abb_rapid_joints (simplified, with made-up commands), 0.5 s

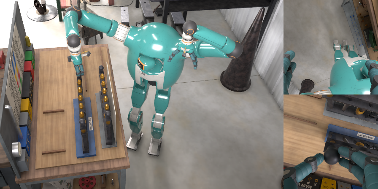R joints 138 88 -113 97 -61 97 166, 417 -367 1152, -5 -1 -100, 71 70 -4, 26, tips 0 -21 144, 12 22 146, -12 22 146. L joints 132 80 -64 112 -42 113 -15, 276 208 1276, 0 0 -100, 0 -100 0, 126, tips 0 75 145, 12 -74 147, -12 -74 147. Torso joints 473. Base. Camera 1637 293 2446, -66 -15 -73, -28 96 6
T_ROB_R: MoveAbsJ [138.5,88.3,-113.0,96.8,-60.8,96.6,165.6], v10, fine, tool0;
T_ROB_R: g_MoveTo 26.0;
T_ROB_R: Set_thumb [0.0,-21.2,144.2];
T_ROB_R: Set_index [11.5,21.7,146.4];
T_ROB_R: Set_middle [-11.5,22.1,146.4];
T_ROB_L: MoveAbsJ [131.8,80.0,-64.4,112.3,-41.8,113.3,-14.8], v10, fine, tool0;
T_ROB_L: g_MoveTo 126.1;
T_ROB_L: Set_thumb [0.0,75.1,145.4];
T_ROB_L: Set_index [11.5,-74.0,146.6];
T_ROB_L: Set_middle [-11.5,-74.0,146.6];
Set_torso [473.2];
Set_base [0.0,0.0,0.0];

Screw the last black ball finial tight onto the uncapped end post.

T_ROB_R: MoveAbsJ [135.0,88.9,-107.8,98.8,-64.4,97.5,112.6], v50, fine, tool0;
T_ROB_R: g_MoveTo 26.6;
T_ROB_R: Set_thumb [0.0,-21.0,144.0];
T_ROB_R: Set_index [11.5,21.0,146.0];
T_ROB_R: Set_middle [-11.5,21.7,146.1];
T_ROB_L: MoveAbsJ [131.8,79.9,-64.5,112.3,-41.9,113.3,-14.8], v10, fine, tool0;
Set_base [0.1,0.1,0.0];
